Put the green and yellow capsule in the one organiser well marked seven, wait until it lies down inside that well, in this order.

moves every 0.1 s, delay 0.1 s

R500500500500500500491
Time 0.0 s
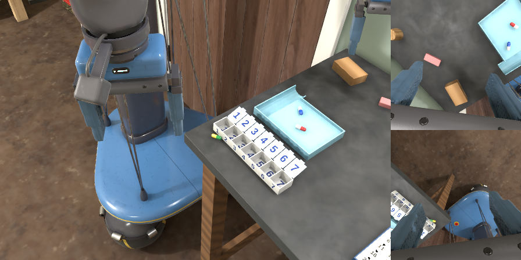C548 R484595335505600495400505495094e447563405 L587605392505599488403507524094e541561464

R502501502500502500500
R504504506500505500481
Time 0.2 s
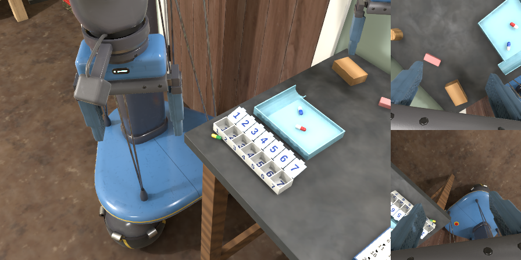C548 R484595335505600495400505496094e447563406 L587605392505599488403507524094e541561464

R508509511501509500500
R512513516501513500481
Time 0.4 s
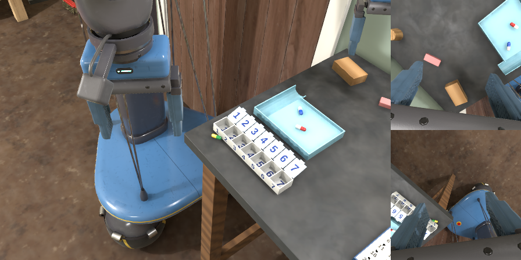C548 R486597337505600495400505503075e447563407 L587605392505599488403507523094e541561464

R515517521502515500500
R518519523502517500490
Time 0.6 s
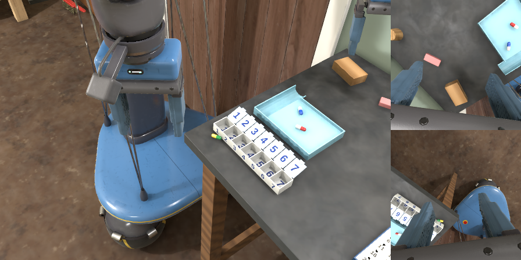C548 R488600340504600496401505511066e447564408 L587605392505599488403507523094e541561464

R519521525502518500500
R519522525501517500491
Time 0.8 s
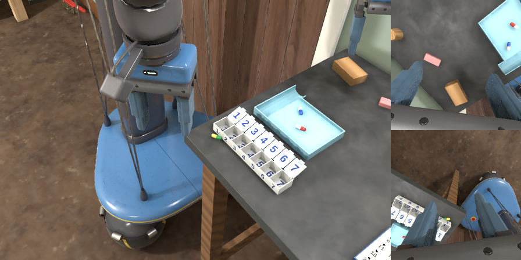C548 R492604345504600497403504524055e446564411 L587605392505599488403507523094e541561464

R518523525501517501500
R518522524501518500491
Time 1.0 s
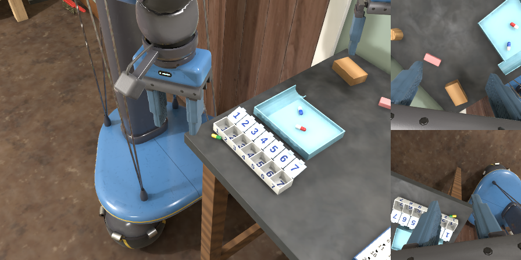C548 R498611352502600497408503540046e446565415 L587605392505599488403507523094e541561464

R518522524502518500500
R518523524502518500497
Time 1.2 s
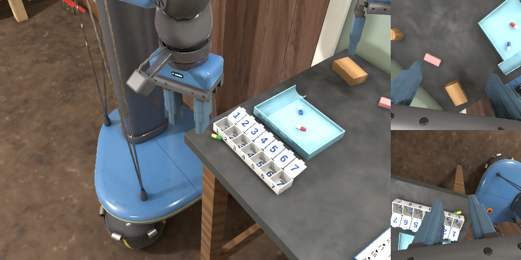C548 R501614356502600497413503550037e446565416 L587605392505599488403507523094e541561464

R517522522501518500500
R514521520501517500500
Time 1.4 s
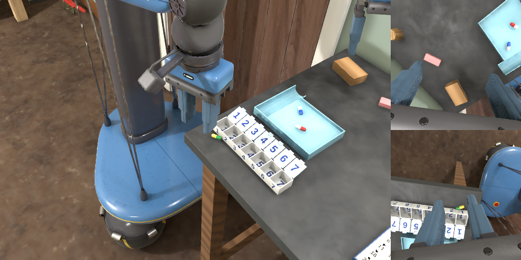C548 R505620361501600498421502561034e446565417 L587605392505599488403507523094e541561464

R512517516501516500500
R509514513501514501500
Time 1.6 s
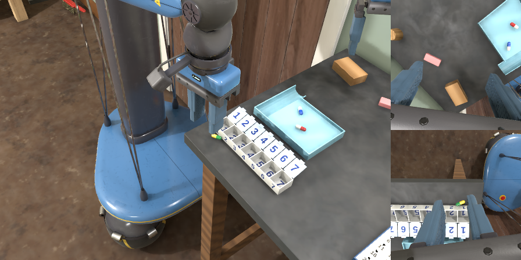C548 R508624366501600499430501571034e446565418 L587605392505599488403507523094e541561464

R507511509501511500500
R505508506501508500500
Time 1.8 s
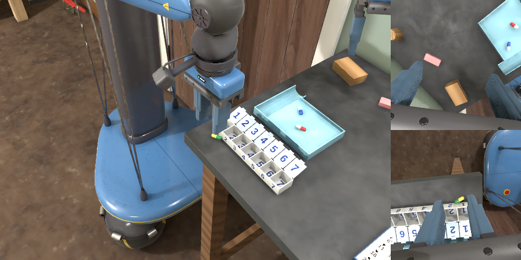C548 R510627368500600500437500578034e447565418 L587605392505599488403507523094e541561464

R502504504500504500500
R500501502500501500500
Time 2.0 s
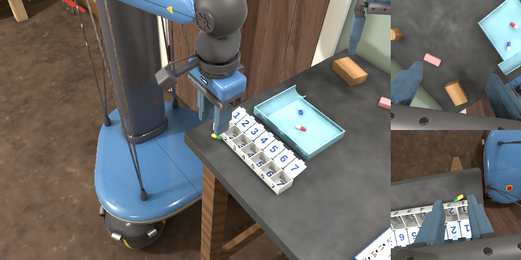C548 R511629369500600500441500581034e447565417 L587605392505599488403507523094e541561464

hold
hold
R500501500
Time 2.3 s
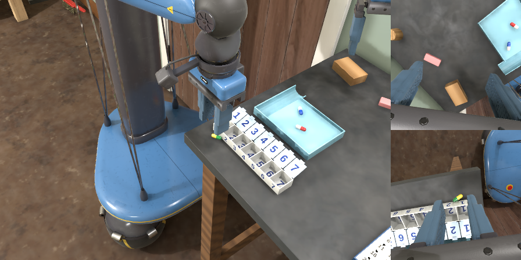C548 R511629369500600500442500581034e447565418 L587605392505599488403507523094e541561464

R500506500
R500511500
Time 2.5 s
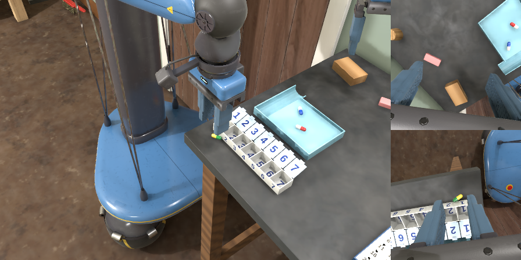C548 R511629369500600500442500581034e447565418 L587605392505599488403507523094e541561464

R499516501
R499518501
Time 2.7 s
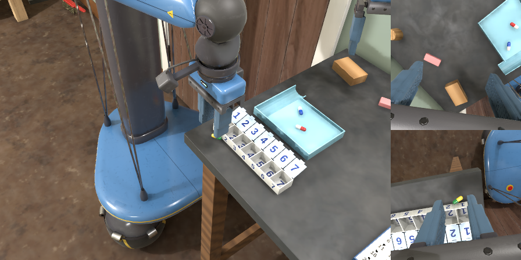C548 R511633370500600500442500581034e447565417 L587605392505599488403507523094e541561464

R500517501
R501514501
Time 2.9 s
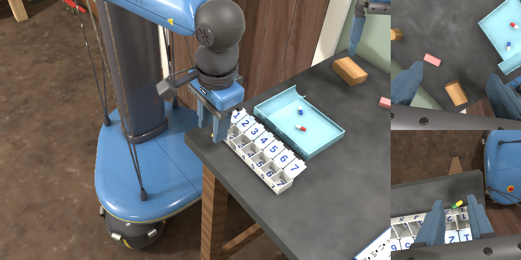C548 R511636370500600500442500581034e448565417 L587605392505599488403507523094e541561464

R501510501
R501506501
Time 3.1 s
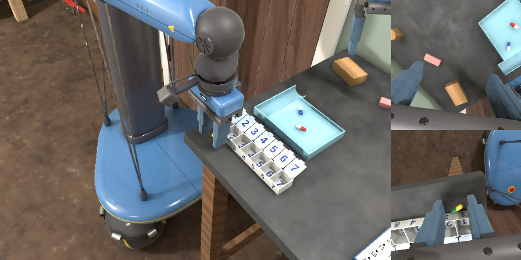C548 R511639370500600500442500581034e448565417 L587605392505599488403507523094e541561464

hold
hold
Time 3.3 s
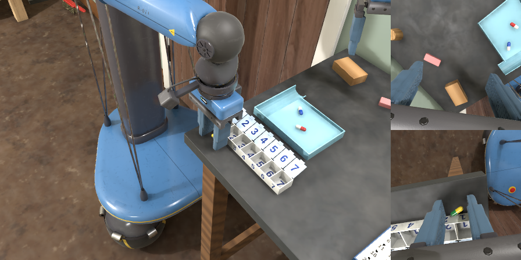C548 R511641370500600500442500581034e448564417 L587605392505599488403507523094e541561464

R500500500500500500497
hold
hold
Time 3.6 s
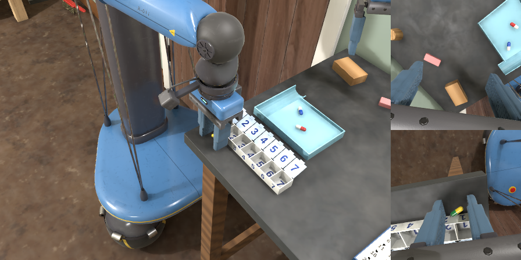C548 R511641370500600500442500581034e448564417 L587605392505599488403507523094e541561464

hold
R500499500500500500497
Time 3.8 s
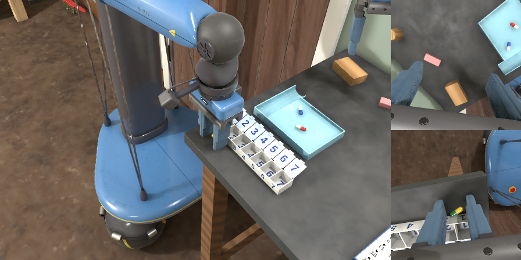C548 R511641370500600500442500581031e449564417 L587605392505599488403507523094e541561464

hold
R500500500500500500497
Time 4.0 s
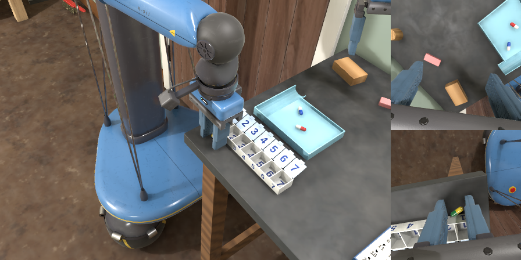C548 R511641370500600500442500581028e449564417 L587605392505599488403507523094e541561464

hold
R500500500500500500497
